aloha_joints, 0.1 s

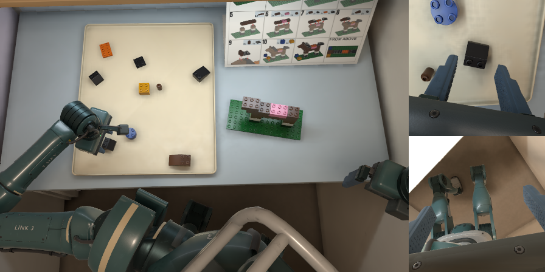R joints -19 140 57 112 -37 91 -123, 316 -170 376, 0 0 -100, 0 -100 0, 110. L joints 106 120 -114 132 -103 88 -67, 216 454 61, 1 0 -100, -99 -15 -1, 48. Torso joints 315. Base. Camera 112 84 1028, 24 12 -96, 45 -89 0
[1.856, 2.100, -1.991, 2.305, -1.793, 1.528, -1.178, 0.43, -0.340, 2.447, 0.995, 1.962, -0.654, 1.595, -2.144, 1.00, 0.315, 0.000, 0.000, 0.000]

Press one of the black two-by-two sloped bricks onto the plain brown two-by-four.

[1.854, 2.097, -1.990, 2.306, -1.797, 1.529, -1.172, 0.43, -0.340, 2.447, 0.995, 1.962, -0.654, 1.595, -2.144, 1.00, 0.315, 0.000, 0.000, 0.000]
